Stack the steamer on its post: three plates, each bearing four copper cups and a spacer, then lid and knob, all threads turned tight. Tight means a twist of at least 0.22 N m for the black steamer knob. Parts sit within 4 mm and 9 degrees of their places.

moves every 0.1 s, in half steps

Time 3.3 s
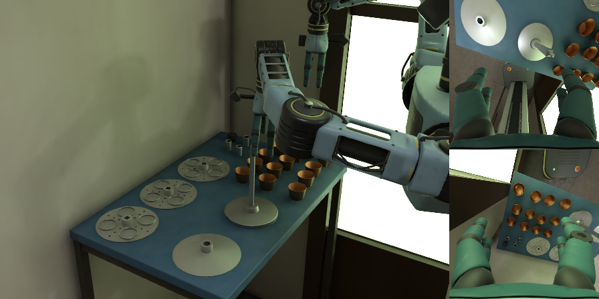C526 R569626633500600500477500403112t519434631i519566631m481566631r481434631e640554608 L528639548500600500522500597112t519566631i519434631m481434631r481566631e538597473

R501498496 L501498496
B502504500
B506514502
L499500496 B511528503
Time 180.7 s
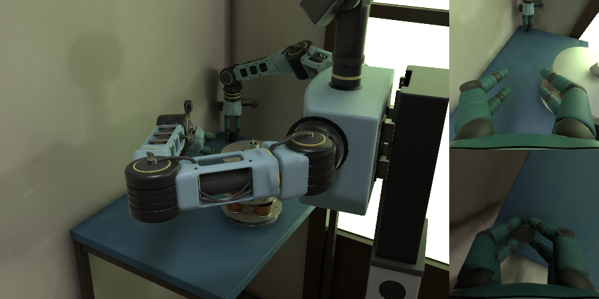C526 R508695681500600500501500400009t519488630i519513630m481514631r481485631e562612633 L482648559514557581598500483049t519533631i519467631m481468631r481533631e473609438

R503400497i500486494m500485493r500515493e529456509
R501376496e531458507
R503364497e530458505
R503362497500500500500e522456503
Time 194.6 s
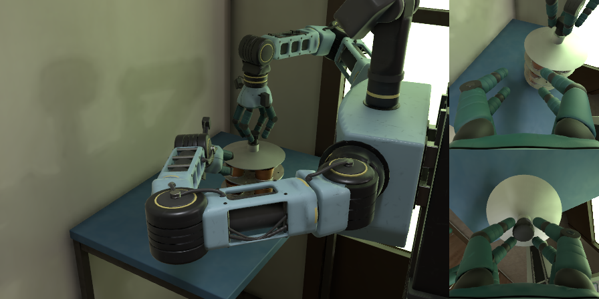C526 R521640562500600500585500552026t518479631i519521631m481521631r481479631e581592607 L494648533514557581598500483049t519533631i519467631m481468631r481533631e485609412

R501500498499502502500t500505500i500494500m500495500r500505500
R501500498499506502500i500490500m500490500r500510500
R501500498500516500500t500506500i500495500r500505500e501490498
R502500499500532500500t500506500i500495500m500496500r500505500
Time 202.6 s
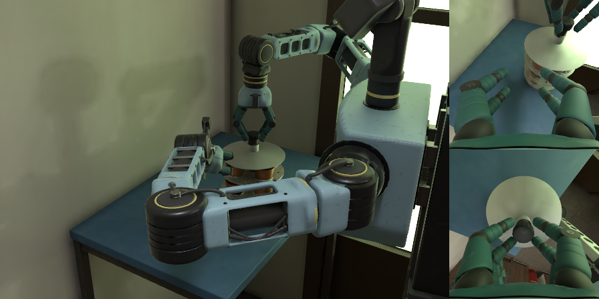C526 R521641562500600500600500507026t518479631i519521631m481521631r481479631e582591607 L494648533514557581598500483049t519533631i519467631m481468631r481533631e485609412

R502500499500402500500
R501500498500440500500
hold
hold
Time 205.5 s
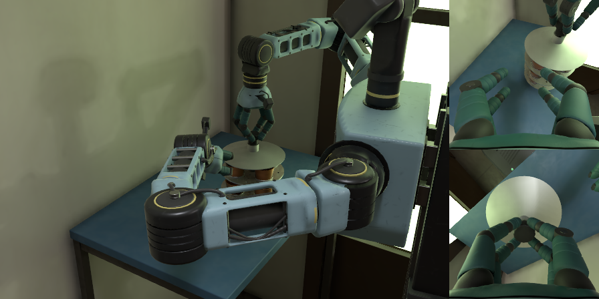C526 R520641562500600500404500472007t519489630i519512631m481514630r481487631e583585606 L493648533514557581598500483049t519533631i519467631m481468631r481533631e485609412

R504500501500658500500
R504500501500658500500e502484494
R504500501500658500500
R504500499500658500500
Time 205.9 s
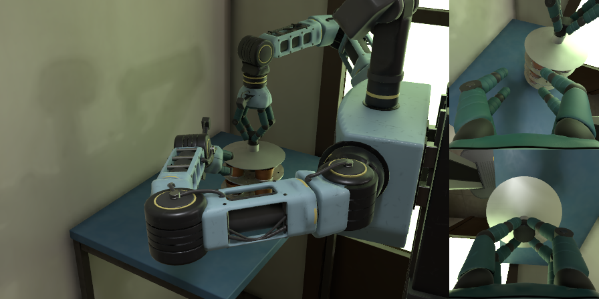C526 R520641562500600500416501554007t519489630i519512631m481514630r481487631e584582605 L493648533514557581598500483049t519533631i519467631m481468631r481533631e485609412

R504500499500658500500e504480493
R504500499499658502500
R504500499499660502500
R504500499500660500500e502482492
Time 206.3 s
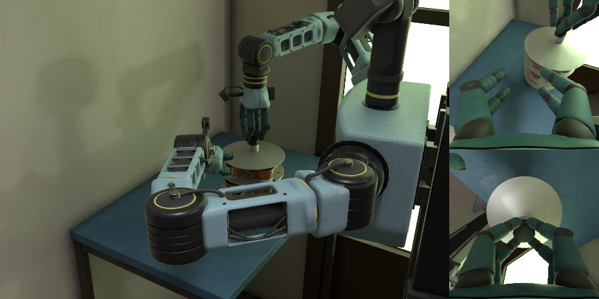C526 R520641562500600500485500599007t519488630i519512631m481514630r481487631e584580604 L493648533514557581598500483049t519533631i519467631m481468631r481533631e485609412

R504500499500648500500
R504500499500630500500
R504500499500598500500
R504500499500560500500
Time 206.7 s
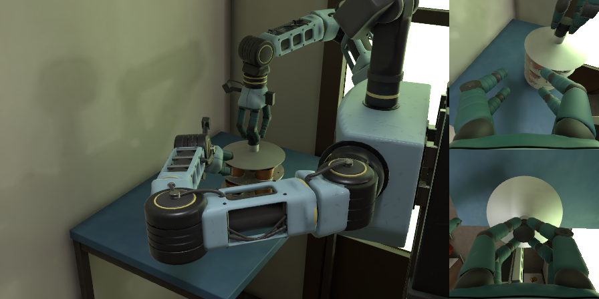C526 R520641562500600500555500583007t519488630i519512631m481514630r481487631e585578603 L493648533514557581598500483049t519533631i519467631m481468631r481533631e485609412

hold
hold
hold
hold
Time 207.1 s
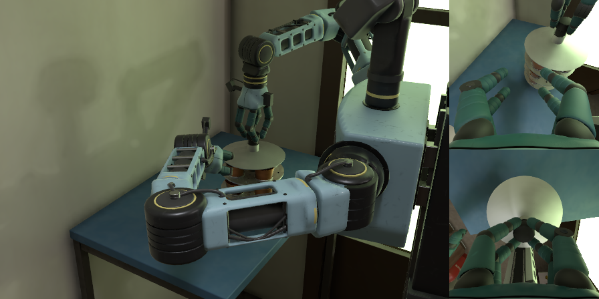C526 R520641562500600500566500575007t519488630i519512630m481514630r481487631e585578603 L493648533514557581598500483049t519533631i519467631m481468631r481533631e485609412

hold
R504500499500496500500t499504499i501492497m501493498r501508497
R505500497500494500500t500499500i500499500m500499500r500499500
R505500497500484500500t500498500i500502500m500502500r500498500
R505500497500468500500t500496500i500504500m500504500r500497500e498498499
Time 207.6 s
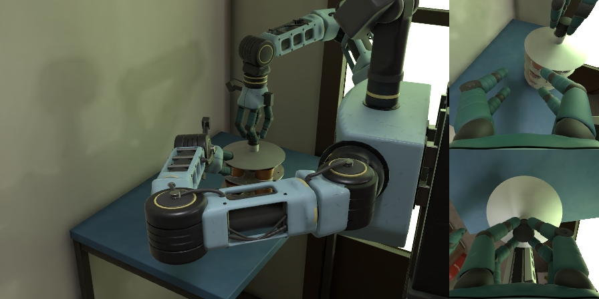C526 R520641562500600500564500577010t520486631i519513631m481514631r481484631e585578603 L494648533514557581598500483049t519533631i519467631m481468631r481533631e485609412

R505500497500430500500t500494500i500508500m500507500r500495500
R503500497500390500500t499492500i500509500m500508500r500495499
R502498499502362501500t499493500m500504500e493514504
R500498500502348501500t499497500i500502500r500499500
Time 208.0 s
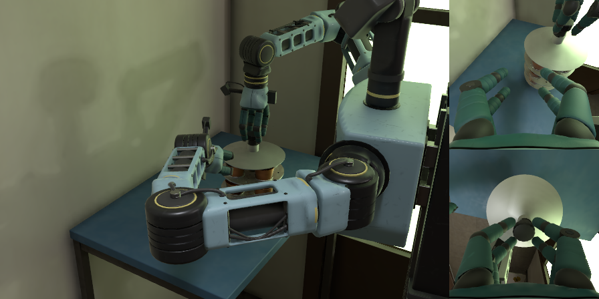C526 R521641562500600500522500598027t519478631i519521631m481522631r481479631e585579604 L494648533514557581598500483049t519533631i519467631m481468631r481533631e485609412

R502498501502344501500t500500501
R502500499500342500500e493516504
R502500499500340500500t500501500
R502500499500340500500
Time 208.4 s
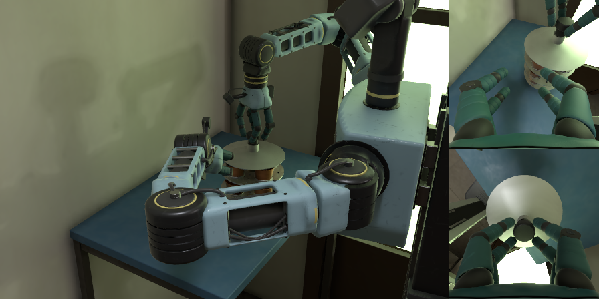C526 R521641562500600500441500581027t519478631i519521631m481522631r481479631e584582605 L494648533514557581598500483049t519533631i519467631m481468631r481533631e485609412

R501498498500340500500e494514505
R501500498502342501500
R501500498502342501500
R502500499502340501500e496514505
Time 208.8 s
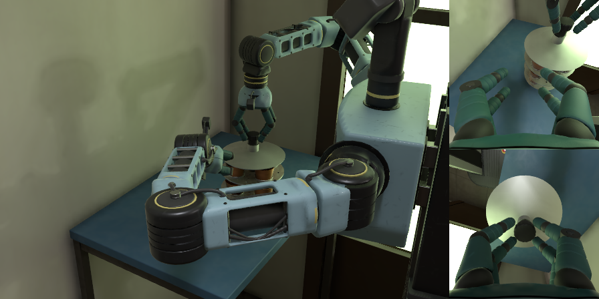C526 R520641562500600500400500508026t519479631i519521631m481522631r481479631e584584605 L494648533514557581598500483049t519533631i519467631m481468631r481533631e485609412

R502498499501340498500
R502498499501340498500e495508503
R502498499502342499500
R501500498502342501500
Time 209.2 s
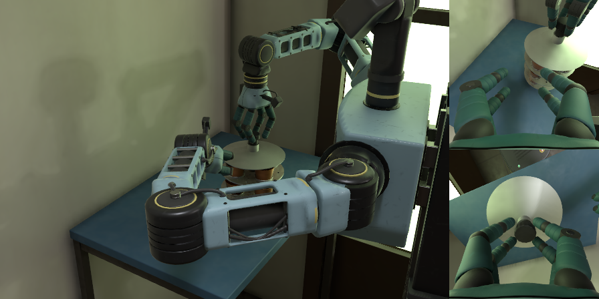C526 R521641562500600500429500429026t519479631i519521631m481522631r481479631e583586606 L494648533514557581598500483049t519533631i519467631m481468631r481533631e485609412

R501500498502342501500e495510503
R501500498500340500500
R502498499500340500500
R502498499500340500500e496506501
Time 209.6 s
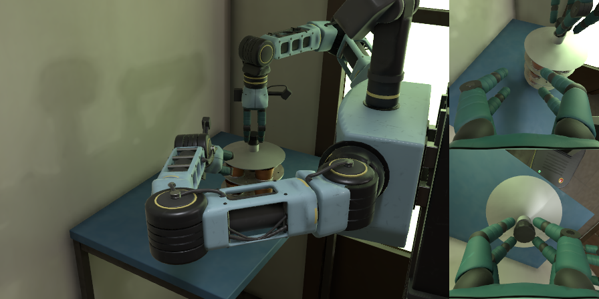C526 R521641562500600500507500400026t519479631i519521631m481522631r481479631e583588607 L494648533514557581598500483049t519533631i519467631m481468631r481533631e485610412

R502498499502342501500
R502500499502342501500
R502500499502342501500
R501500498502340501500e495510503
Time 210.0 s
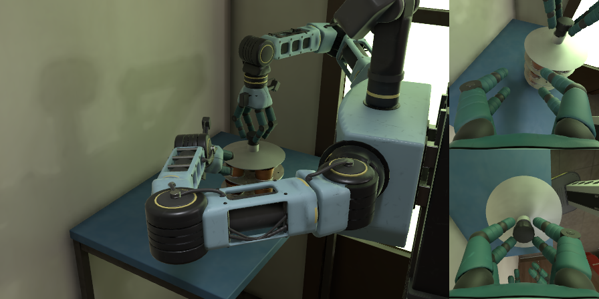C526 R521641562500600500580500440026t519479631i519521631m481522631r481479631e582590607 L494648533514557581598500483049t519533631i519467631m481468631r481533631e485609412

R502500499502340501500
R501498498500344500500
R502498499500360500500e498508501
R501498498500382500500
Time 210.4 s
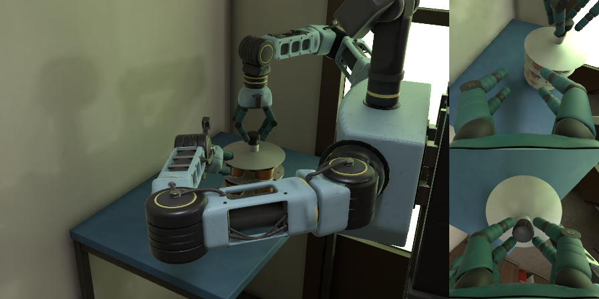C526 R521641562500600500598500520026t519479631i519521631m481522631r481479631e582591607 L494648533514557581598500483049t519533631i519467631m481468631r481533631e485609412

R502500499502422501500
hold
hold
R502498499500494500500
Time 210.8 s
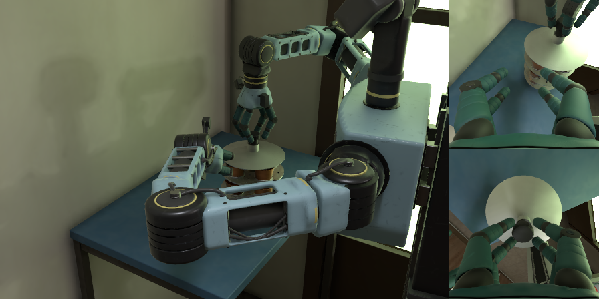C526 R521641562500600500586500551026t519479631i519521631m481522631r481479631e582592607 L494648533514557581598500483049t519533631i519467631m481468631r481533631e485609412

hold
hold
hold
R501500498500502500500t500505500i500495500m500495500r500505500
R501498498500506500500t500510500i500490500m500490500
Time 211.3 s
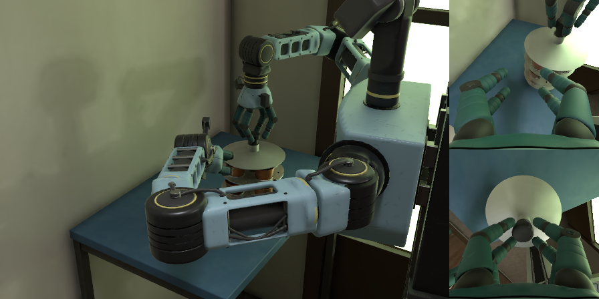C526 R521641562500600500585500552024t519480631i519520631m481521631r481480631e582592608 L494648533514557581598500483049t519533631i519467631m481468631r481533631e485609412

R501498498500516500500t500505500i500493500r500505500
R501498498500532500500t500499500i500495500m500496500r500501500
R502500499499568502500t500503499i500498499r500503499e502494499
R502500499499608502500t500508498i500493497m500493497r500508497
